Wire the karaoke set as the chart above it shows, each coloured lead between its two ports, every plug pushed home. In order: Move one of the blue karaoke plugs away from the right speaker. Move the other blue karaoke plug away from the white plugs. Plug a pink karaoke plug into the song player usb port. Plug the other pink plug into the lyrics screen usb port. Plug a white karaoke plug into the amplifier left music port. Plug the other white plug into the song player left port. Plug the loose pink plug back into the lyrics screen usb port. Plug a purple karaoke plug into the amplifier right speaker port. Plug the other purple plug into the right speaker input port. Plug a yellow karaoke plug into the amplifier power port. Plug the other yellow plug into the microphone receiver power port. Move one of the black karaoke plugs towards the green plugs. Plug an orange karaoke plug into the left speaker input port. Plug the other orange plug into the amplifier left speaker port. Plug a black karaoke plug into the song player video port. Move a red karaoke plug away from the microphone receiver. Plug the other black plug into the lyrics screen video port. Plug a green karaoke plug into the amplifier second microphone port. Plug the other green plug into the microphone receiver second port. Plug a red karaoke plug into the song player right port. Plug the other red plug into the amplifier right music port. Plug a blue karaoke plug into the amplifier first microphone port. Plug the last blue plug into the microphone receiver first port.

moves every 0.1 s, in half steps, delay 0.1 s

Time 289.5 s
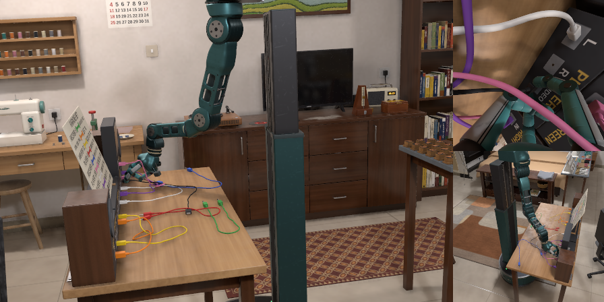C513 R391642766424564488437423489027t500530607i516509649m484509649e477575729

R478500494
R475500493
R472498493
R471498491
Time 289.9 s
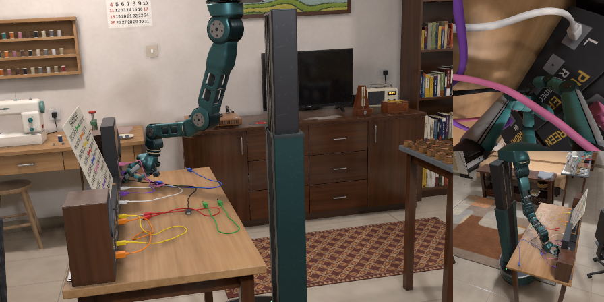C513 R389642765424564488437423490027t500530607i515509649m484509649e476575729

R475498493
R478498494
R486498495
R495498496
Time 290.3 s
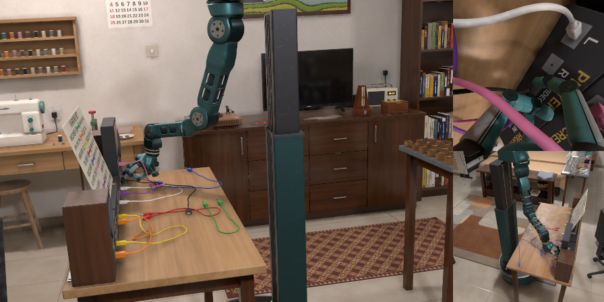C513 R388642765424564488437423490027t500530607i515509648m484509649e475575730

R503498498
R510498497
R510500497
R510500497
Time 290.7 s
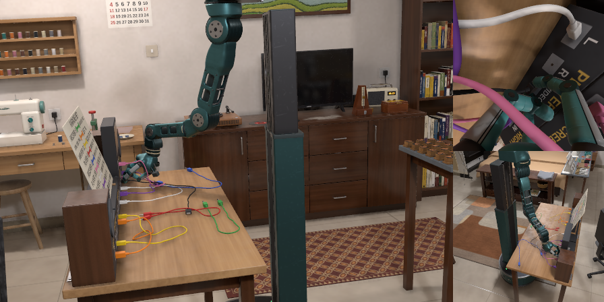C513 R389642765424564488437423489027t500530607i515509649m484509650e477575729

hold
hold
Ri500500498m500500498
Ri509505498m490506499
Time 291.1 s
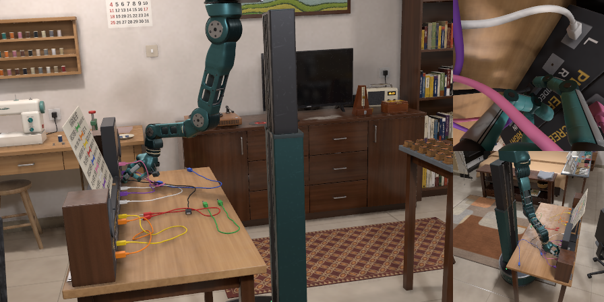C513 R389642766424564488437423489027t500529607i516509649m484509650e477575729

Rm491505498
Ri509505497m491505498
Ri505503502m497502502
Ri500500504m501499504
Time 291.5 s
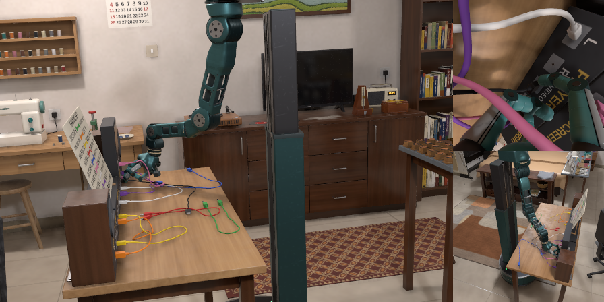C513 R390642766424564489437423489041t500530607i524514646m475515648e477575729

Ri495497504m504498504
Ri496498503
hold
hold
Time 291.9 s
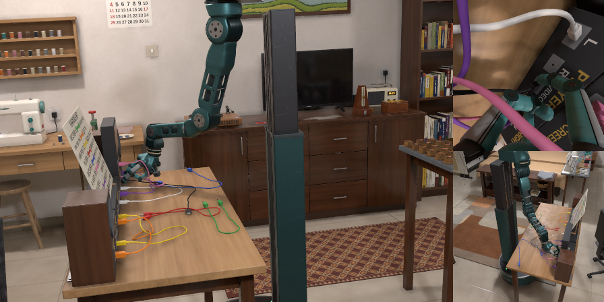C513 R390642766424564489437423489037t500530607i522513652m477513652e477575729

Ri500500501
hold
R503498498
R517484503
R530472510
R537466530
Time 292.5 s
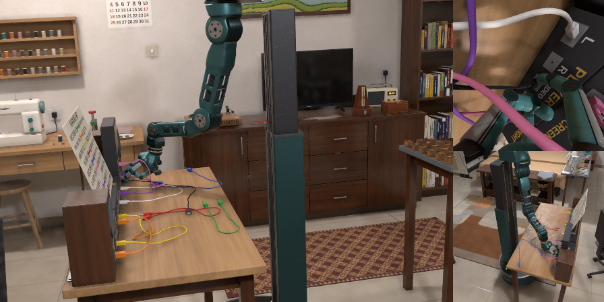C513 R392640767424564489437423489037t500529607i522513653m478513652e478576729

R540466548
R545464561500502497500
R553462563501504494500
R575456544502506489500
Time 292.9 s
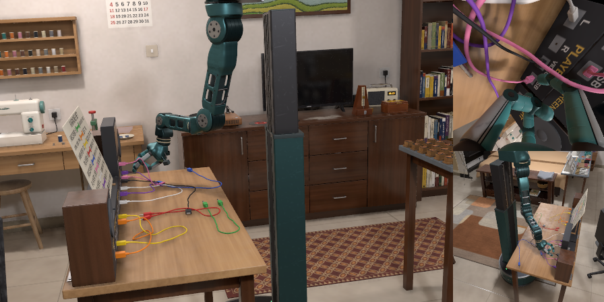C513 R401632778425565489436424490037t500530607i522513653m478513652e482576730

R595454515501508484500
R601462473500508483500
R594476436501506484500
R577490409502500489500
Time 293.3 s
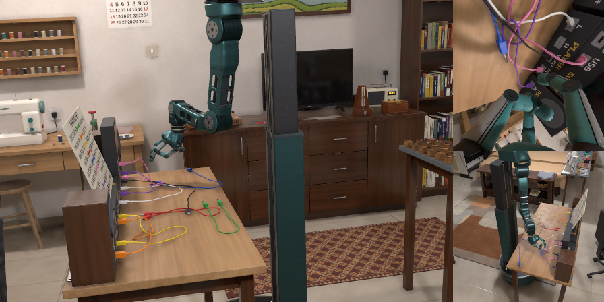C513 R420624779431572493428431493037t500530607i522513653m478513652e489578727

R559502395501496492500
R532512385500492493500
R504516380500486493500
R483520379499482496500
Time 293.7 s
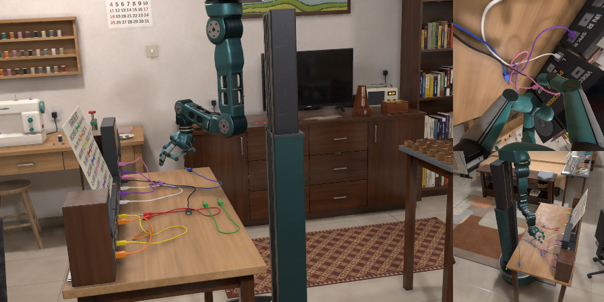C513 R431623761436576493424435491037t500530607i522513653m478513652e502580712

R470522378500478497500
R473522379500476497500
R483520376499476496500
R494518373499476496500
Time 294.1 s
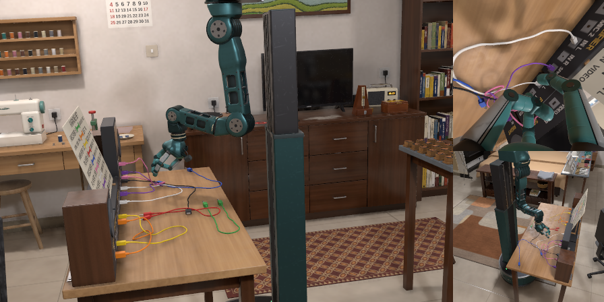C513 R426628733440579484425438478037t500530607i522513653m478513652e509579710

R501516373499474498500
R505518375499474498500
R505522375500476497500
R500528376500476497500
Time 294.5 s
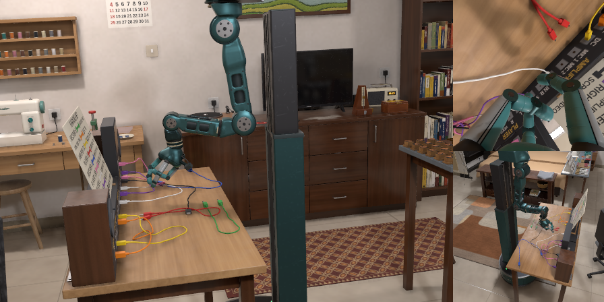C513 R427631708446580474428440465037t500530607i522513653m478513652e512579715

R496532376499476496500
R490534385499476496500
R489534394500478497500
R491528417500484497500
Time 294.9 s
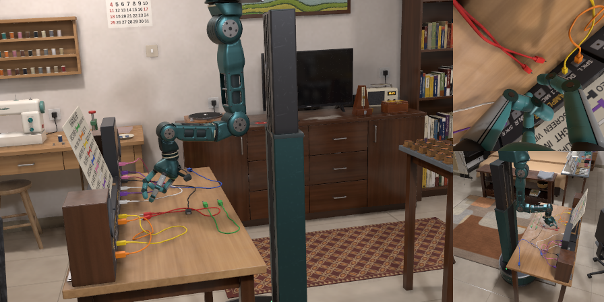C513 R427637684452581467434442452037t500530607i522513653m478513652e505579716

R493520443499490498500
R498512470499494498500
hold
hold
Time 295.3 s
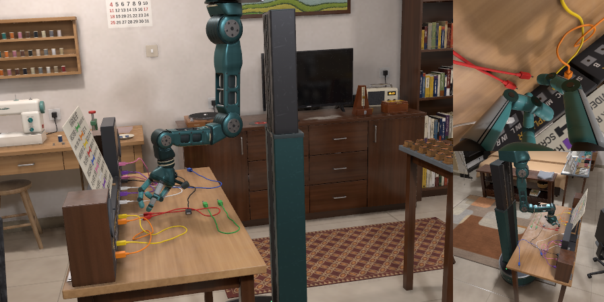C513 R425640675455582464437443448037t500529607i522513653m478513652e498580713

hold
hold
hold
R498504494
hold
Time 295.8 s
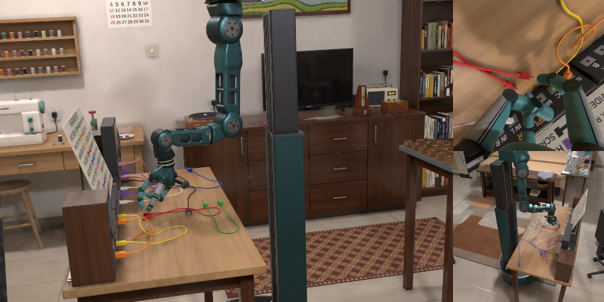C513 R425640674456582463437443448037t500530607i522513653m478513652e498580713

hold
hold
R489518488
R481534481
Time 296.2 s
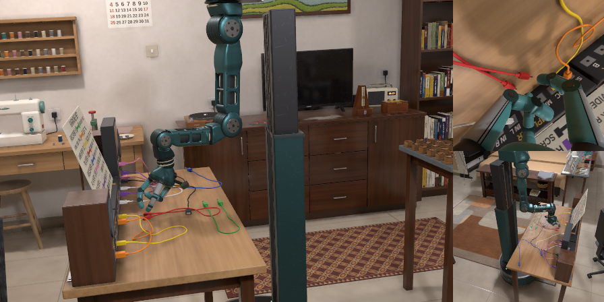C513 R425640674456582463437442448037t500530607i522513653m478513652e497580713

R485538486
R496532495
R509522506
R517514510
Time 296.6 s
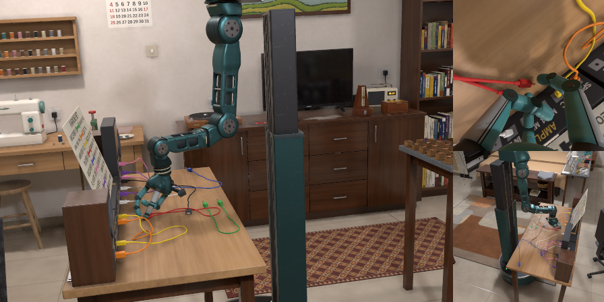C513 R422647672456582463437442448037t500530607i522513653m478513652e494579711

R515508507
hold
hold
hold
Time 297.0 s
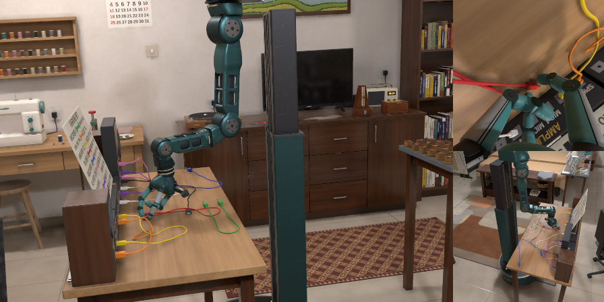C513 R425648674456582463437442448037t500530607i522513653m478513652e496580712

R500502497i490494500m511494500
Ri481489490m519489490
Ri481489490m519489490
Ri482489488m518490488
